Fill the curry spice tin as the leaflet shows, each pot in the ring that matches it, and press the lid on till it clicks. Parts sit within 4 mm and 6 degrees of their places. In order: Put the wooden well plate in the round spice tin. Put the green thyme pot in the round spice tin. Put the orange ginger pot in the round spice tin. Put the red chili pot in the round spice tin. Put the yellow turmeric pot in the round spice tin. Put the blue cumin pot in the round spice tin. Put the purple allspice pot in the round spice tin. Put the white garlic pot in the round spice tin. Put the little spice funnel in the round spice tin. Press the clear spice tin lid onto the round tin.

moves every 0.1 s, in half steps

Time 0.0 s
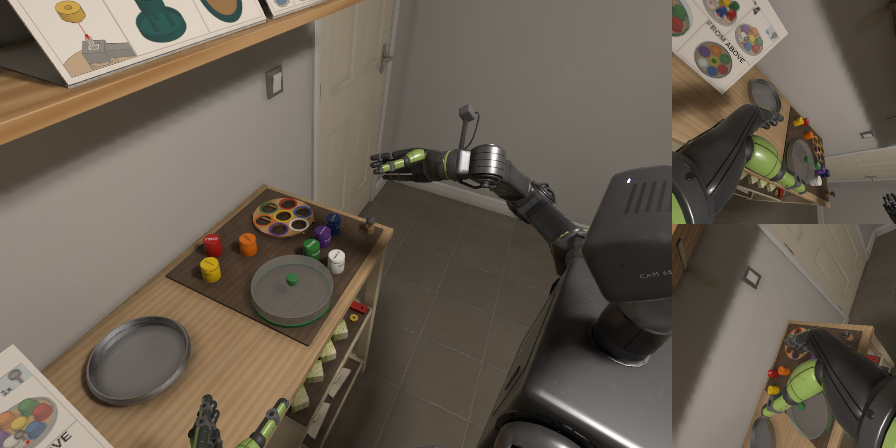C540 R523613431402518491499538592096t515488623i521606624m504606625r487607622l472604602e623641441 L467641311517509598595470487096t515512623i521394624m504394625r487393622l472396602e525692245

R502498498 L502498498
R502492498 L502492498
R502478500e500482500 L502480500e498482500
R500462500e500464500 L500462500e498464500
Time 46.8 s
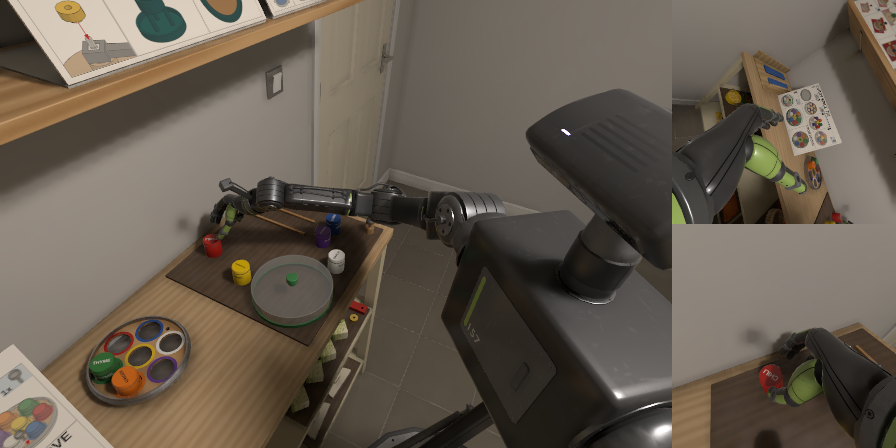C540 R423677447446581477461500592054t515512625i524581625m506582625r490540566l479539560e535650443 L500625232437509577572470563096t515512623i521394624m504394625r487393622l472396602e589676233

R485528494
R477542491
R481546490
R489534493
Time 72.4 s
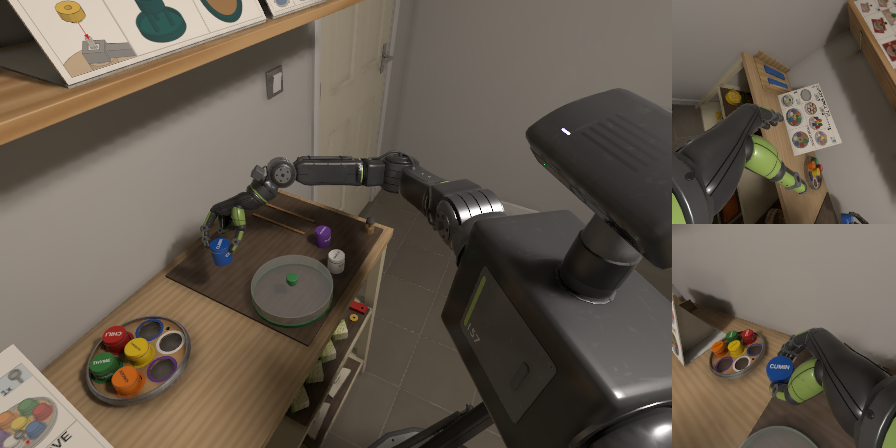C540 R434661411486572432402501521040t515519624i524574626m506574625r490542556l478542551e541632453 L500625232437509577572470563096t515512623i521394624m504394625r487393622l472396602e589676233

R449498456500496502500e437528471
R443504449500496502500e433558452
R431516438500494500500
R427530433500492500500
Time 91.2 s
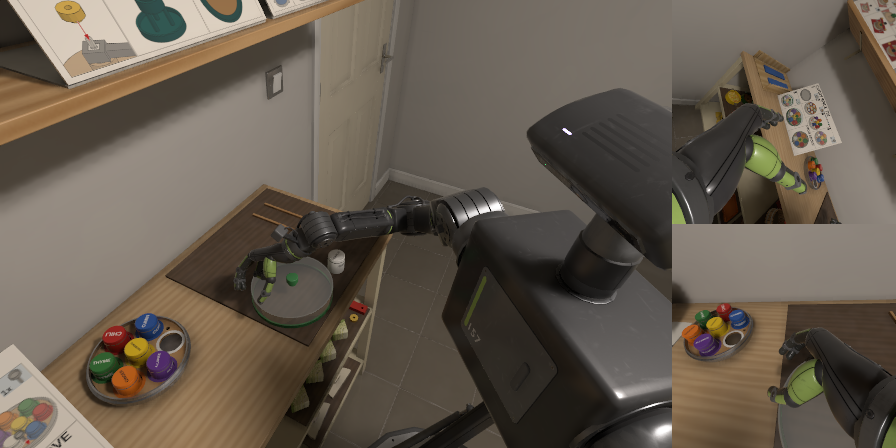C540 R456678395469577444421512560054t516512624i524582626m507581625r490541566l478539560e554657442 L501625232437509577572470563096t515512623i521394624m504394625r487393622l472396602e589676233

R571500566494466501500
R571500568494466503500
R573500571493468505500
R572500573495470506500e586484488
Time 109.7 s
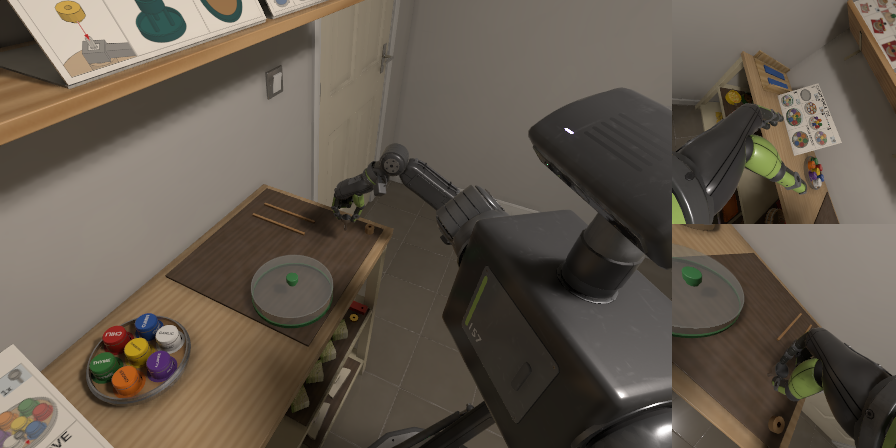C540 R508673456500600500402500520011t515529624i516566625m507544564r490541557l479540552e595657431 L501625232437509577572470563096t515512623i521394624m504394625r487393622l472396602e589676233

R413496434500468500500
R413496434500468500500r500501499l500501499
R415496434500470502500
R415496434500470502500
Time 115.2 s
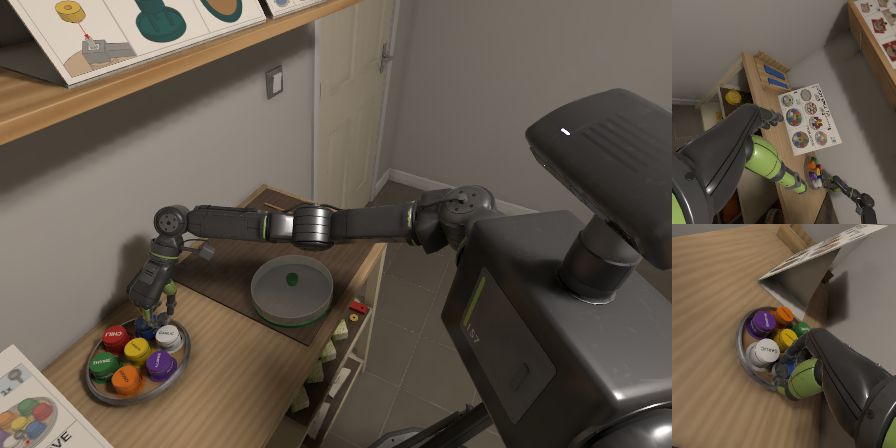C540 R407685379500600500454500411012t516529624i516566625m507545563r489543556l478541551e490637404 L500625232437509577572470563096t515512623i521394624m504394625r487393622l472396602e589676233

R504512498
R504510498
R504506500
hold
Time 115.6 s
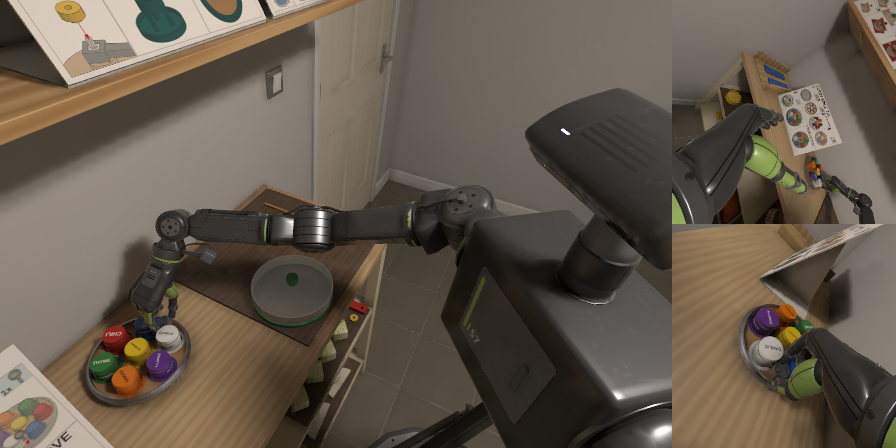C540 R407687379500600500454500411012t516529624i516566625m507545563r489543556l478541551e490638404 L500625232437509577572470563096t515512623i521394624m504394625r487393622l472396602e589676233

hold
Rt501508498i501491498
Rt500503499i500497499
Rt500499500i500501500
Rt500497500i500503500
Rt500495500i500505500
Rt500496500
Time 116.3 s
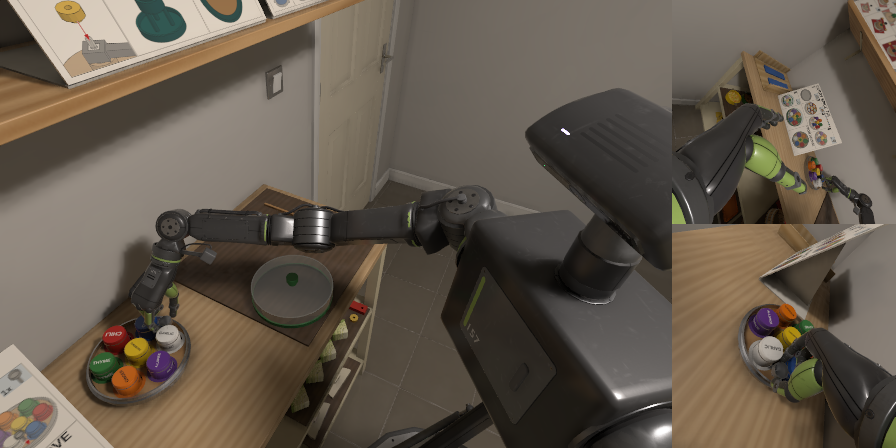C540 R407687379500600500454500411018t516525624i516571625m507545563r489543556l478541551e490638404 L500625232437509577572470563096t515512623i521394624m504394625r487393622l472396602e589676233

Rt500496500i500502500m500499503r500499502l500499501
Rm500500506r500498504l501497503
R502494500m500500506r500499503l501498505
R502478500m500500506r500499506l501499503
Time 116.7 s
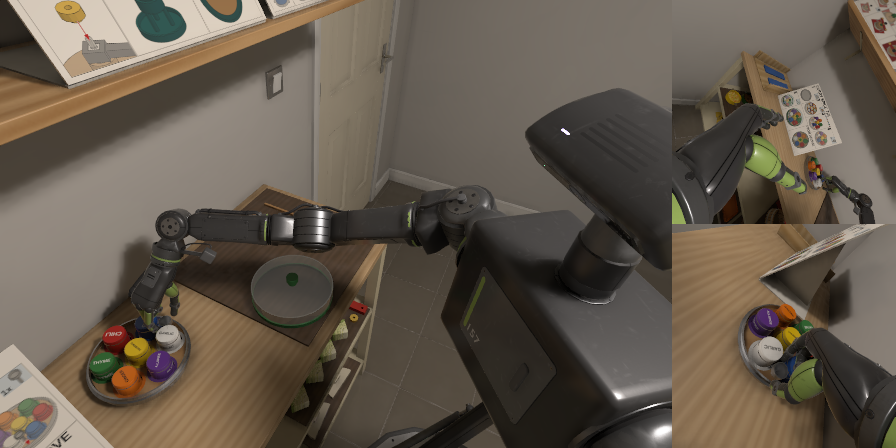C540 R407687379500600500454500411021t516522624i516572625m507544569r490541560l479539555e490638404 L500625232437509577572470563096t515512623i521394624m504394625r487393622l472396602e589676233

R508458503t499499500i499501500m500499505l500500502
R534446516m500499505r500499505l500500502
R561444527
R567458530l501500502
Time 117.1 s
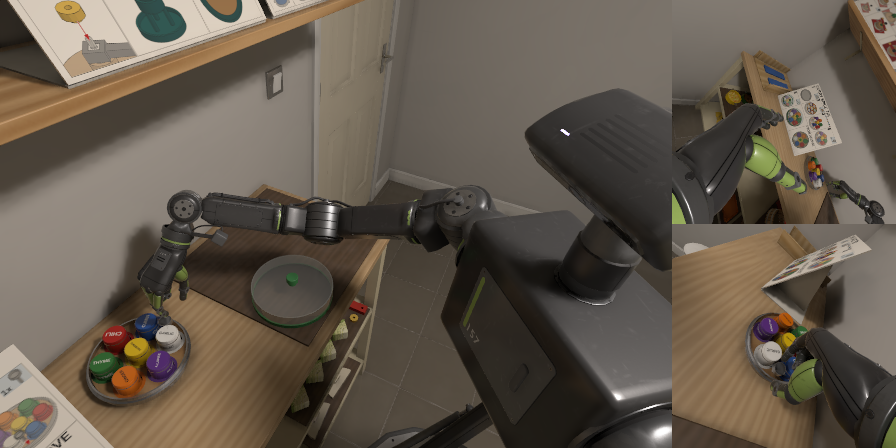C540 R416675383499600500454500411022t515521624i515573625m507543574r490540565l478539557e495641414 L500625232437509577572470563096t515512623i521394624m504394625r487393622l472396602e589676233

R556472524r500500501l501500502
R533488512
hold
Rl500500501
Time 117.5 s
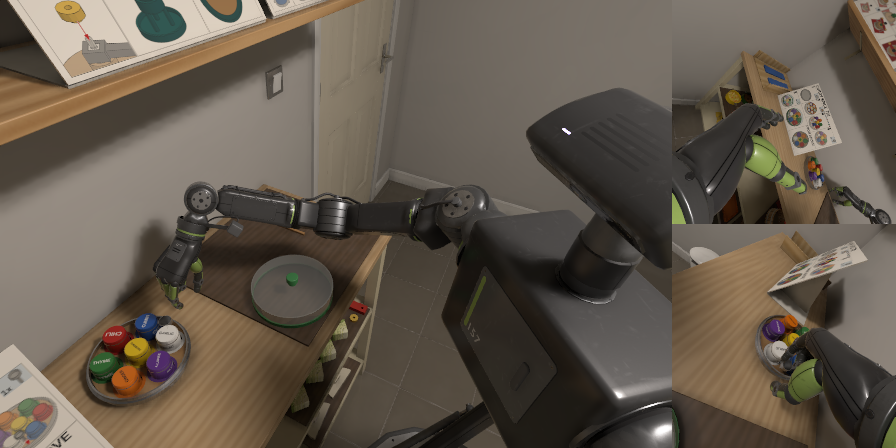C540 R421674385500600499454500411022t515521624i515573625m507543574r490540566l479539559e501643420 L500625232437509577572470563096t515512623i521394624m504394625r487393622l472396602e589676233

R500496500
hold
Rt500497501i501505501m499500504
Rt500487502i500515502m499505523
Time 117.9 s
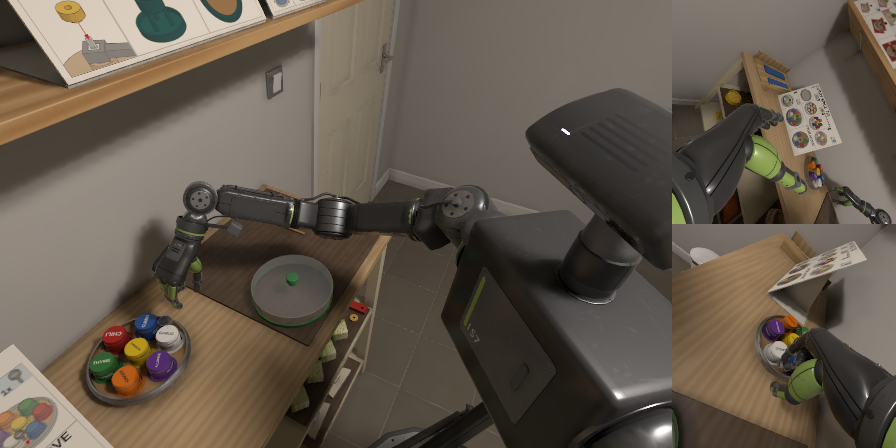C540 R421673385500600499454500411025t515519625i515576626m506543576r490540566l478539559e501643420 L501625232437509577572470563096t515512623i521394624m504394625r487393622l472396602e589676233

Rt500475501i503524501m497528544
Rt500472498i506524499m499552545
Rt500479497i508518497m499552528
Rm503535507
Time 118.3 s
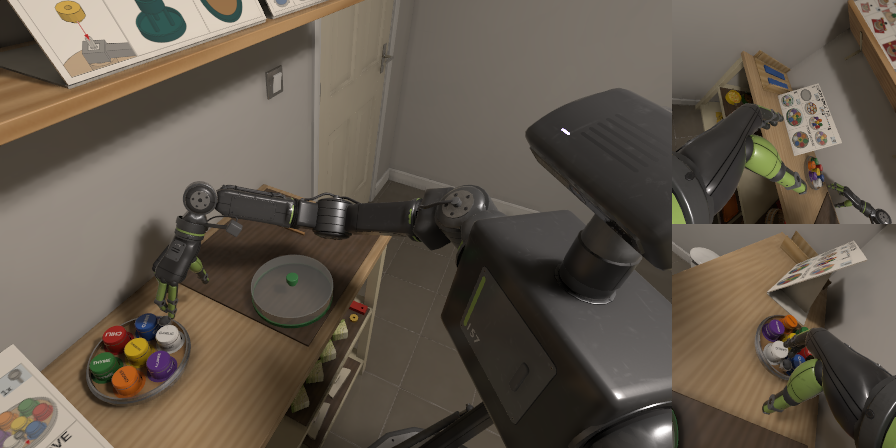C540 R421673385500600499454500411093t515490624i522603625m504593626r490540566l478539559e500643420 L500625232437509577572470563096t515512623i521394624m504394625r487393622l472396602e589676233

Rm502519500
hold
R504498502t500505501i501494501m501492500
R515498508496506498500t500516501i501488501
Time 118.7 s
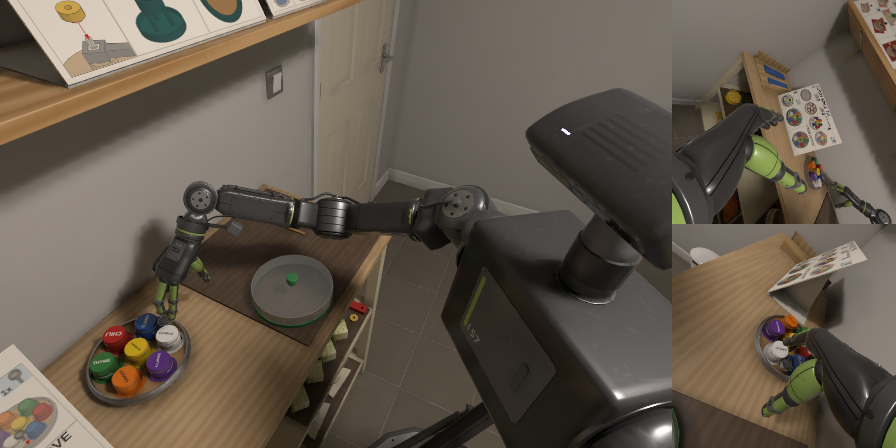C540 R422673385500600499454499411094t515491624i523601626m506600625r490540566l478539559e501643420 L500625232437509577572470563096t515512623i521394624m504394625r487393622l472396602e589676233

R528498515493512495500i500489500m500488500
R545498527487520490500t500512500i500494499m500488500e543512543
R556496535483524488500t500511500i500493499m500488500e554512552
R560498537483526486500t500507500i500489500m500488500e562510553
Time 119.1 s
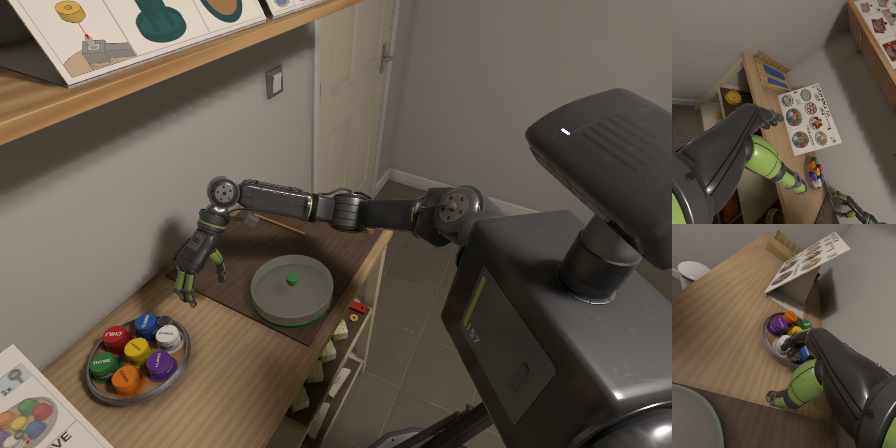C540 R432673391507599488440495420064t515508624i524589626m506584625r490540566l478539559e510645429 L501625232437509577572470563096t515512623i521394624m504394625r487393622l472396602e589676233

R560500535483528486500t500506500i500489500m500495500
R560498535481528486500t500504500i500496500m500496500
R560498535481526486500t500504500i500495500
R562498535481526486500i500497500
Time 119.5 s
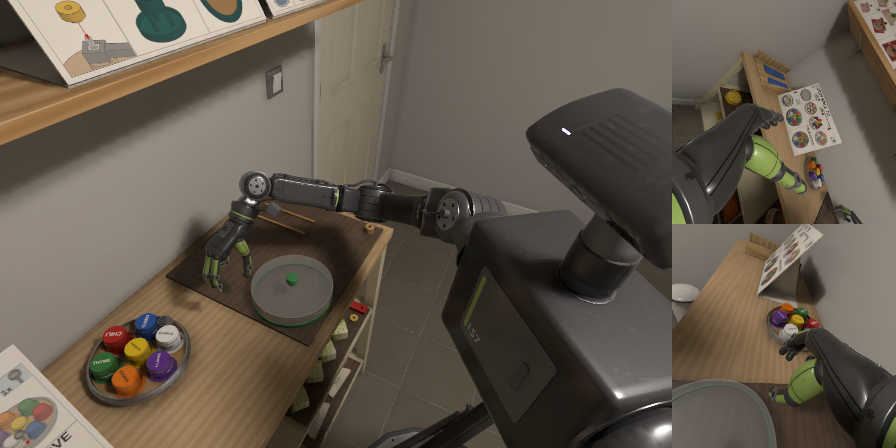C540 R445673399513595473424492436051t515513624i524580626m506579625r490540566l478539559e525646440 L500625232437509577572470563096t515512623i521394624m504394625r487393622l472396602e589676233

R562498535481526486500t500503500m500498500
R562498535481526486500t500501500m500499500
R563500533483526486500t500504500i500498500m500498500
R563500533484526484500t501500500i500499500m500501500
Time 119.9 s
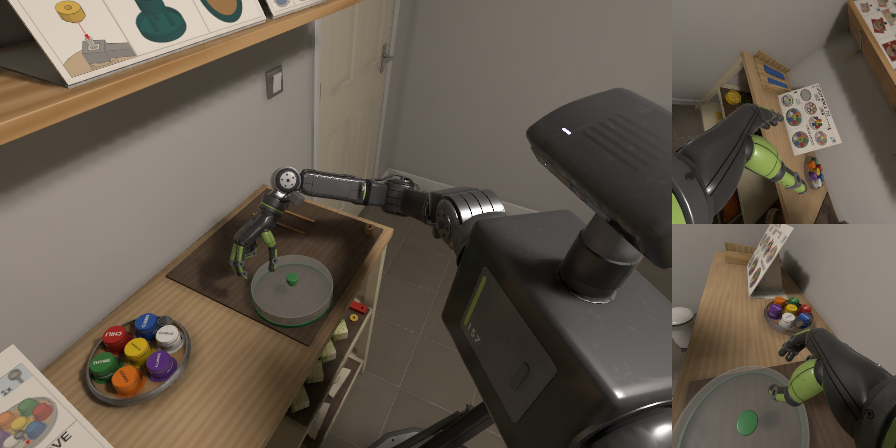C540 R459673406515589457411493454046t515516624i524578626m506577625r490540566l478539559e543646447 L501625232437509577572470563096t515512623i521394624m504394625r487393622l472396602e589676233

R563500533482526484500m500501500
R562500535481526486500t500499500
R560500535483526486500
R547502526487520488500
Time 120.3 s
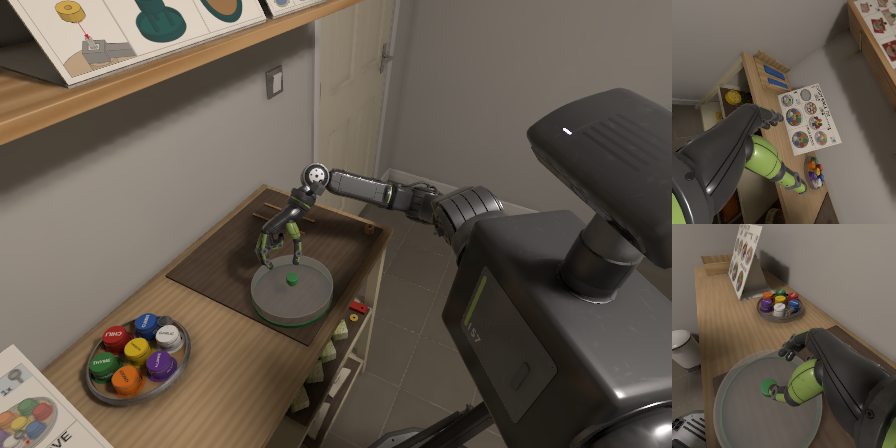C540 R472672413513581443403498474048t515515624i524578626m506578625r490540566l478539559e559651446 L501625232437509577572470563096t515512623i521394624m504394625r487393622l472396602e589676233

R534502516491512491500
R517500508496506496500
hold
hold
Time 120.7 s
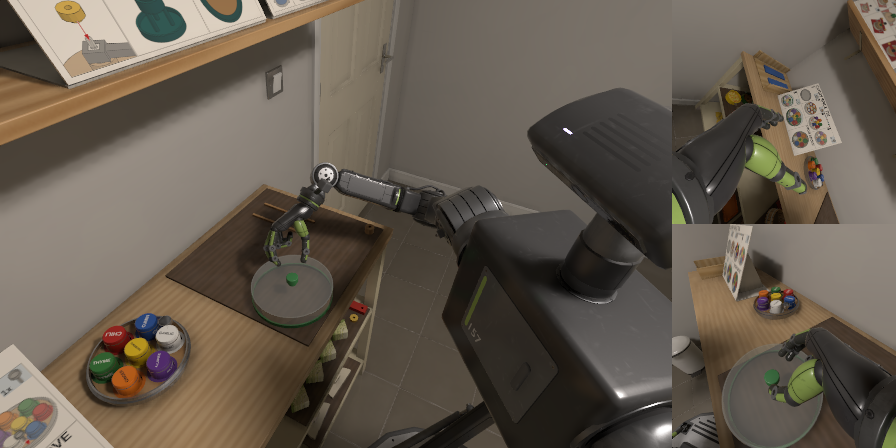C540 R475673415513579440402500478048t515515624i524578626m506579625r490540566l478539559e564653445 L501625232437509577572470563096t515512623i521394624m504394625r487393622l472396602e589676233

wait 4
R500500498
hold
hold
R500498498
hold
R501508492
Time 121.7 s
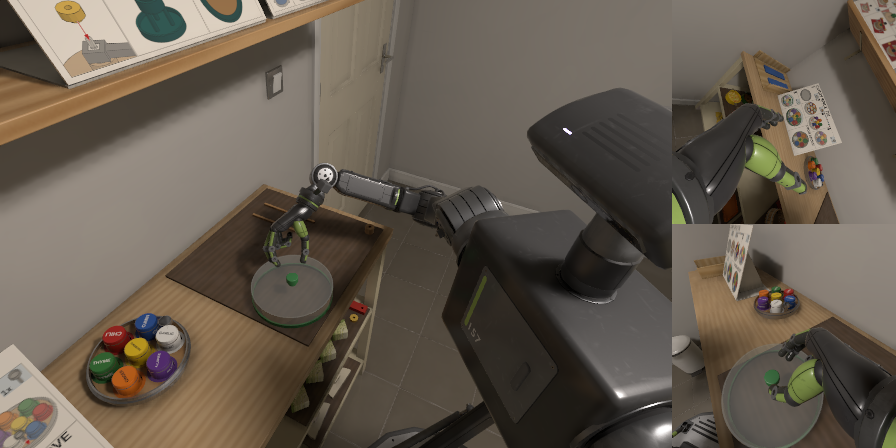C540 R475673415513579440402500478048t515515624i524578626m506579625r490540566l478539559e564653445 L501625232437509577572470563096t515512623i521394624m504394625r487393622l472396602e589676233

R504528480
R507542475
R507546477
R504534484
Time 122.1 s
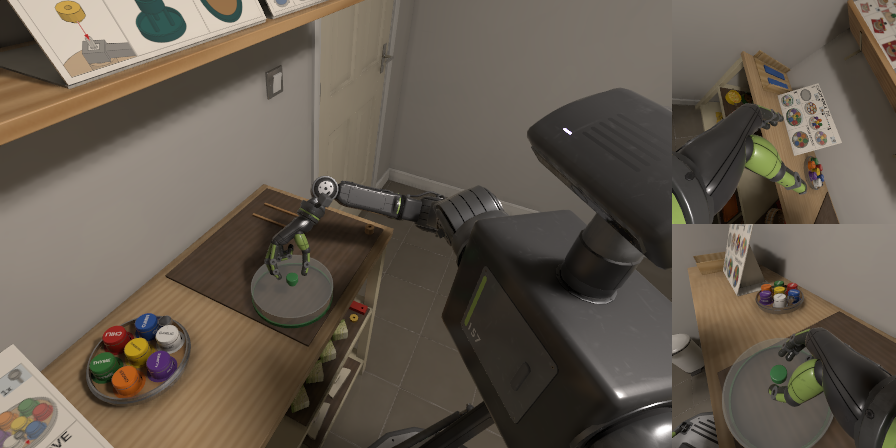C540 R476681410513579440402500478048t515515624i524578626m506579625r490540566l478539559e566656442 L501625232437509577572470563096t515512623i521394624m504394625r487393622l472396602e589676233

R501516494
R500502498
hold
hold
Rt500512500i500488500m500488500
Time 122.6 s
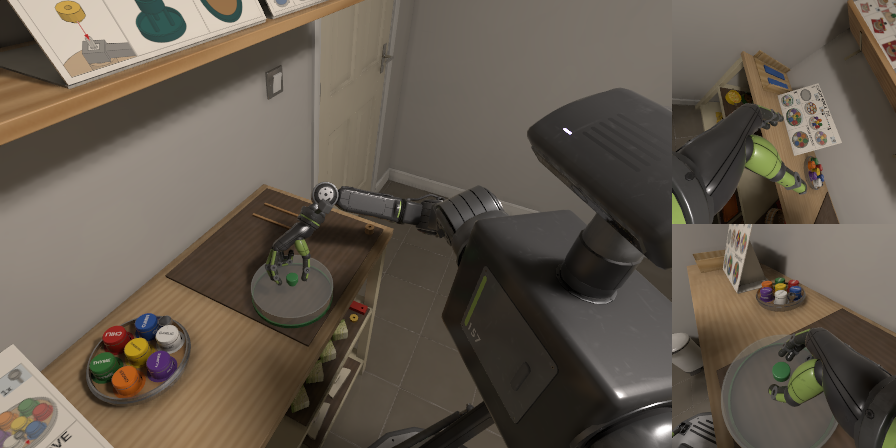C540 R476683409513579440402500478047t515516624i524578626m506578625r490540566l478539559e567657442 L501625232437509577572470563096t515512623i521394624m504394625r487393622l472396602e589676233

hold
Rt500512500i500487500m500488500
Rt500510500
Rt500498500i500494500m500499500
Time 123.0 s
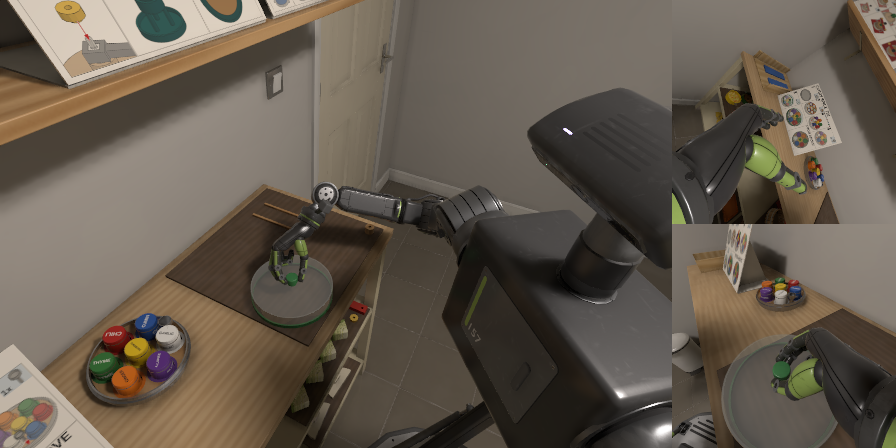C540 R476683409513579440402500478025t515525625i524564626m506567626r490540566l478539559e567657442 L501625232437509577572470563096t515512623i521394624m504394625r487393622l472396602e589676233

Rt501510497i499495498m500495498r500500499l501501499
Rt502522492i498490496m499489495r500500497l501501498
Rt503528490i498489495m499487494l501500497
R498484498t502521493i499491497m500490496r500500497l501500497
R496462498498502500500t502521493i499490497m500489496r500500497
